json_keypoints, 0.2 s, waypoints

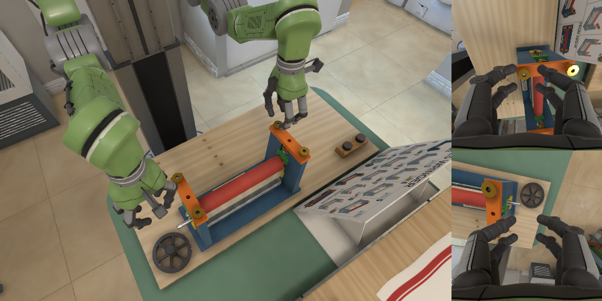R 581 -214 270, 0 0 -100, 21 -98 0, 33, tips 18 -24 146, 18 25 146, -18 24 146, -18 -25 147. L 526 170 261, 8 0 -100, 99 -9 8, 33, tips 18 24 146, 18 -24 146, -18 -25 146, -18 24 146. Base. Camera 851 -181 800, -48 26 -83, 51 86 -3
{"right": {"points": [581.5, -213.5, 389.6, 575.5, -187.8, 269.5, 586.9, -239.6, 269.6], "thumb": [18.0, -24.5, 146.2], "index": [18.4, 24.6, 146.4], "middle": [-18.4, 24.3, 146.1], "ring": [-18.4, -24.6, 146.6]}, "left": {"points": [516.4, 169.9, 380.2, 552.2, 167.2, 262.7, 499.8, 172.0, 258.5], "thumb": [18.5, 24.4, 146.3], "index": [18.4, -24.4, 146.5], "middle": [-18.4, -24.7, 146.2], "ring": [-18.4, 23.9, 146.1]}, "base": [0.0, 0.0, 0.000]}

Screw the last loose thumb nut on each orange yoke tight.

{"right": {"points": [601.8, -165.7, 383.7, 592.8, -140.5, 263.8, 611.7, -190.1, 263.7], "index": [18.4, 24.7, 146.3], "ring": [-18.4, -24.7, 146.5]}, "left": {"points": [524.5, 174.3, 384.4, 559.2, 185.0, 267.0, 511.9, 163.0, 262.7], "thumb": [18.4, 24.2, 146.2], "index": [18.4, -24.0, 146.4], "middle": [-18.4, -24.8, 146.2]}}
